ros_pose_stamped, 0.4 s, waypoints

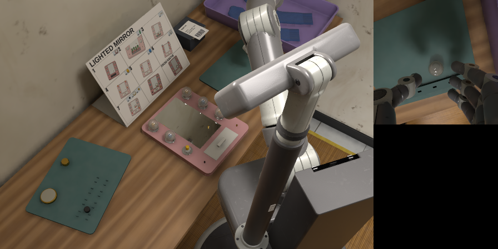R 696 -228 101, 0 0 -100, 18 -98 0, 52, tips 0 -39 176, 30 36 178, 0 36 178, -30 36 178. Base. Camera -357 431 1270, 55 -18 -81, -31 -95 0
pose: {position: {x: 0.6960, y: -0.2278, z: 0.1008}, orientation: {x: 0.996, y: 0.088, z: 0.000, w: 0.002}}
gripper: {position: 0.0517}
thumb: {thumb_x: 0.0000, thumb_y: -0.0385, thumb_z: 0.1758}
index: {index_x: 0.0303, index_y: 0.0364, index_z: 0.1779}
middle: {middle_x: 0.0000, middle_y: 0.0365, middle_z: 0.1780}
ring: {ring_x: -0.0303, ring_y: 0.0363, ring_z: 0.1781}
base: {forward: 0.0000, left: 0.0000, turn_left: 0.000}

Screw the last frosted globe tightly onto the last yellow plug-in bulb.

pose: {position: {x: 0.6960, y: -0.2276, z: 0.0542}, orientation: {x: 0.996, y: 0.088, z: 0.000, w: 0.002}}
gripper: {position: 0.0520}
thumb: {thumb_x: 0.0000, thumb_y: -0.0388, thumb_z: 0.1758}
index: {index_x: 0.0303, index_y: 0.0365, index_z: 0.1779}
middle: {middle_x: 0.0000, middle_y: 0.0366, middle_z: 0.1780}
ring: {ring_x: -0.0303, ring_y: 0.0364, ring_z: 0.1780}
